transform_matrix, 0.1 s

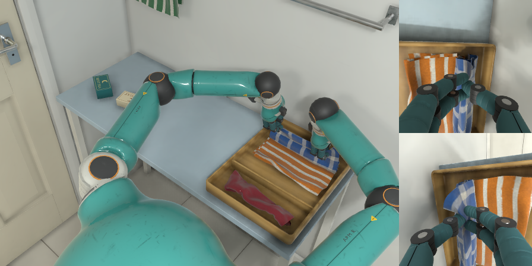R 686 -51 99, 41 0 -91, -91 0 -41, 0, tips 0 -8 147, 12 6 147, -12 5 147. L 687 117 102, 43 -1 -90, 90 0 43, 0, tips 0 3 144, 12 -4 147, -12 1 145. Base. Camera -214 -327 966, 56 48 -68, 66 -75 1
right matrix: -0.002 -0.910 0.414 0.686 -1.000 0.003 0.002 -0.051 -0.003 -0.414 -0.910 0.099; gripper: 0.000; thumb: 0.000 -0.008 0.147; index: 0.012 0.006 0.147; middle: -0.012 0.005 0.147
left matrix: 0.006 0.905 0.426 0.687 1.000 -0.002 -0.009 0.117 -0.007 0.426 -0.905 0.102; gripper: 0.000; thumb: 0.000 0.003 0.144; index: 0.012 -0.004 0.147; middle: -0.012 0.001 0.145
base: 0.000 0.000 0.000

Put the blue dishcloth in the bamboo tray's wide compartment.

right matrix: -0.002 -0.905 0.425 0.668 -1.000 0.003 0.001 -0.052 -0.002 -0.425 -0.905 0.081; thumb: 0.000 0.008 0.138; index: 0.012 -0.008 0.141; middle: -0.012 -0.006 0.141
left matrix: 0.005 0.900 0.437 0.669 1.000 -0.003 -0.005 0.118 -0.003 0.437 -0.900 0.084; thumb: 0.000 -0.009 0.138; index: 0.012 0.010 0.141; middle: -0.012 0.010 0.141
